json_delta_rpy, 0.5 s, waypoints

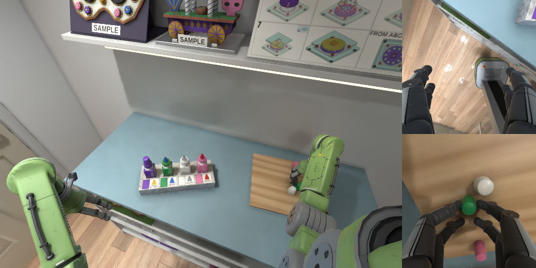R 437 -534 34, -1 0 -100, 61 80 0, 23, tips 18 -19 148, 18 20 148, -18 16 147, -18 -16 147. L 396 333 150, 0 0 -100, 0 -100 0, 126, tips 18 74 147, 18 -74 147, -18 -74 147, -18 74 147. Base. Head -10 45. Camera 113 -15 759, 70 -12 -71, -17 -98 0

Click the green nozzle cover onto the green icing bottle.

{"right": {"position": {"x": -0.3, "y": -0.5, "z": 5.5}, "grip": 0.05, "thumb": {"thumb_x": 0.0, "thumb_y": 13.8, "thumb_z": -5.5}, "index": {"index_x": 0.0, "index_y": -18.4, "index_z": -7.8}, "middle": {"middle_x": 0.0, "middle_y": -14.7, "middle_z": -6.7}, "ring": {"ring_x": 0.0, "ring_y": 14.7, "ring_z": -6.7}}, "left": {"position": {"x": -0.2, "y": -0.1, "z": 0.1}}}
